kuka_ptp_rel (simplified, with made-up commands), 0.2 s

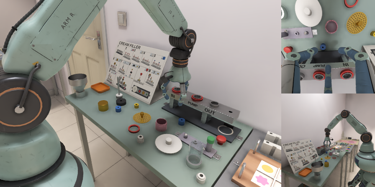R joints 28 32 96 5 45 -66, 455 -252 134, 1 -1 -100, 82 57 1, 62, tips 0 -39 146, 34 19 146, -34 20 146. Torso joints 285. Base. Camera -219 -379 519, 81 35 -48, 40 -92 0

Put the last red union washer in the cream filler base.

PTP_REL {A1 -1.78, A2 -3.27, A3 9.66, A4 0.44, A5 -6.46, A6 2.85}
GRIP(62.8)
